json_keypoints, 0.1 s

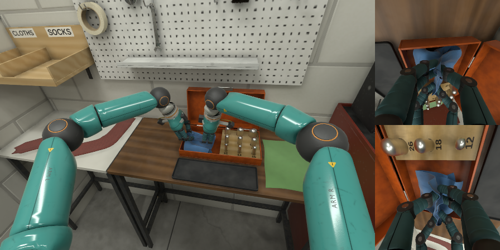R 665 -5 69, 29 15 -95, -96 5 -28, 0, tips 0 -5 143, 12 8 145, -12 9 145. L 669 72 68, 25 -34 -91, 96 -5 28, 0, tips 0 8 146, 12 -6 148, -12 -7 148. Base. Camera 65 -59 596, 78 17 -61, 16 -98 -7
{"right": {"points": [630.2, -22.6, 182.2, 674.2, -5.6, 71.4, 655.0, -4.7, 65.8], "thumb": [0.0, -5.0, 142.8], "index": [11.5, 7.8, 145.4], "middle": [-11.5, 9.4, 144.9]}, "left": {"points": [639.6, 112.0, 177.6, 678.8, 71.2, 71.3, 659.7, 72.3, 65.7], "thumb": [0.0, 8.1, 146.2], "index": [11.5, -5.9, 147.6], "middle": [-11.5, -7.2, 148.3]}, "base": [0.0, 0.0, 0.000]}

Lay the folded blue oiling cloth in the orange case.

{"right": {"points": [626.7, -22.0, 165.3, 666.8, -5.5, 53.0, 647.5, -4.5, 48.0], "thumb": [0.0, 7.7, 135.9], "index": [11.5, -3.7, 139.9], "middle": [-11.5, -0.4, 140.7]}, "left": {"points": [635.0, 112.6, 160.6, 670.4, 72.4, 52.8, 651.1, 73.5, 47.9], "thumb": [0.0, -13.5, 134.7], "index": [11.5, 11.9, 138.7], "middle": [-11.5, 12.1, 139.0]}}
